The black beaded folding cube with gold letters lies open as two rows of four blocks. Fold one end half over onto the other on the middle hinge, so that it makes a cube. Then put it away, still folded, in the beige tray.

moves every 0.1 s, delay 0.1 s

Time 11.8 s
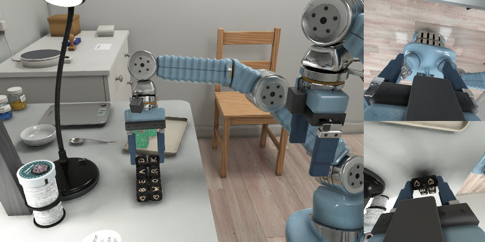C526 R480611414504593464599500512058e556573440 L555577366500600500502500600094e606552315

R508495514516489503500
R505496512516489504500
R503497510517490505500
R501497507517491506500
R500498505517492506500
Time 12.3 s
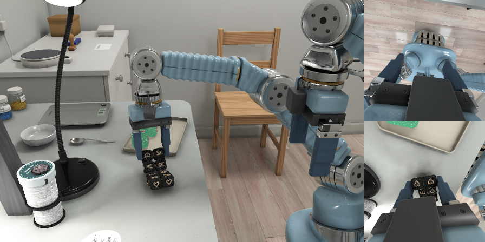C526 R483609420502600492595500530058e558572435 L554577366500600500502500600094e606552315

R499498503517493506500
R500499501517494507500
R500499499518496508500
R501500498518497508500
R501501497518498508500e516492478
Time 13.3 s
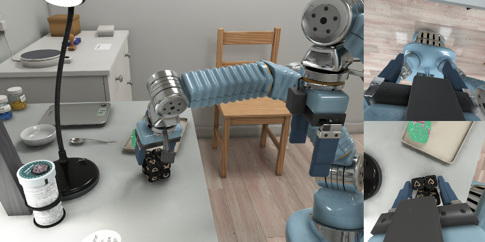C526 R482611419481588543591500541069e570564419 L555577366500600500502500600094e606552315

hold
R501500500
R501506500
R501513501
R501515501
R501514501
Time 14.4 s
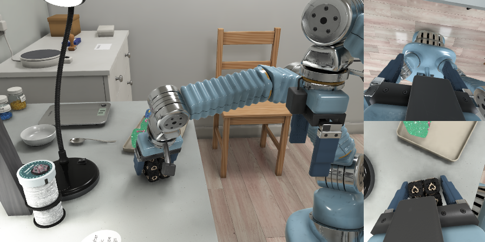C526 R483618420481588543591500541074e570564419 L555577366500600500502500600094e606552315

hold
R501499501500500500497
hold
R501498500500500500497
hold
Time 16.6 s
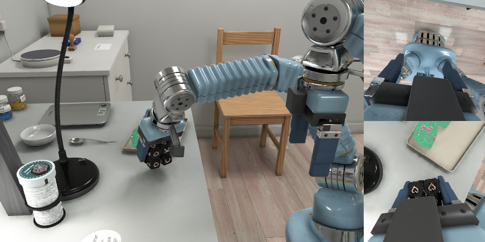C526 R482609423475588540584500554062e574561424 L554577366500600500502500600094e606552315

R501483527500484500500
R501484532500482500500
R501486533500481500500
R502489534500481500500
R502493534500481500500
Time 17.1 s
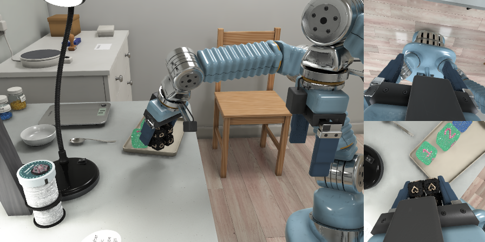C526 R483603436466588532567500574062e581556436 L555577366500600500502500600094e606552315

R502498534500481500500
R502504533500481500500
R502514526500482501500
R502523518500484501500
R502527509500490500500
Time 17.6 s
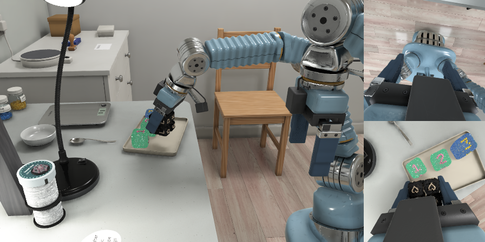C526 R483604451457588519541500591062e588554451 L555577366500600500502500600094e606552315

R501525504
R501519500500499500500
R501512500
R501505500
hold
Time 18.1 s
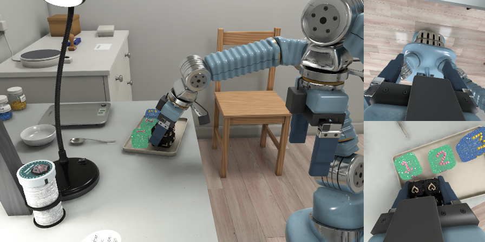C526 R484616454455588515532500595062e589555453 L554577366500600500502500600094e606552315

hold
hold
R501499499500500500512
hold
hold
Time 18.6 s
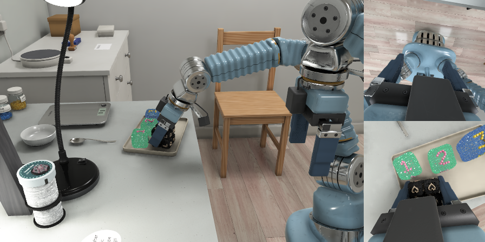C526 R484617454455588515532500595069e589555453 L555577366500600500502500600094e606552315

R501498500
R501495500
R502489500
R505479498
R507468497
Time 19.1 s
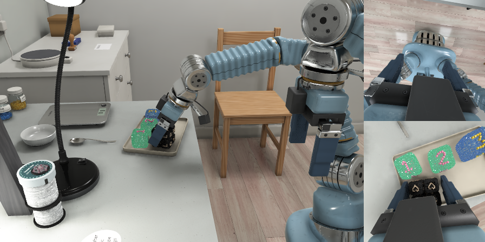C526 R484614454455588515532500595074e589555454 L554577366500600500502500600094e606552315

R509461497500500500518
R510460497
R510465497500500500511
R508474498
R504485499
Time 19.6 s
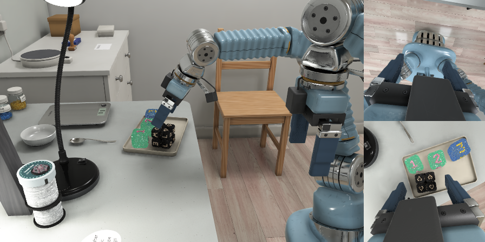C526 R488598452455588515532500595094e593554455 L555577366500600500502500600094e606552315

R502493499
hold
hold
hold
hold
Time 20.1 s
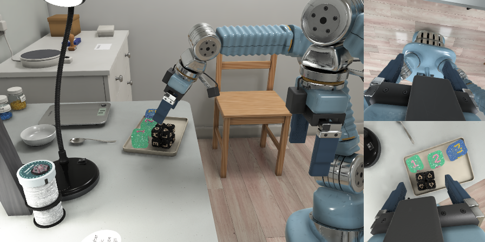C526 R489595452455588515532500595094e594554455 L554577366500600500502500600094e606552315

hold
hold
hold
hold
hold
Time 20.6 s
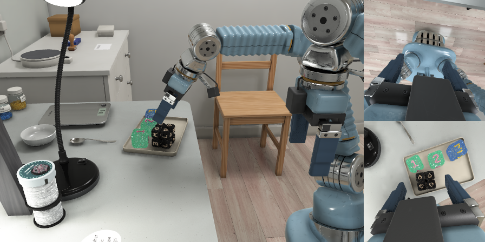C526 R489595452455588515532500595094e594554455 L555577366500600500502500600094e606552315

done
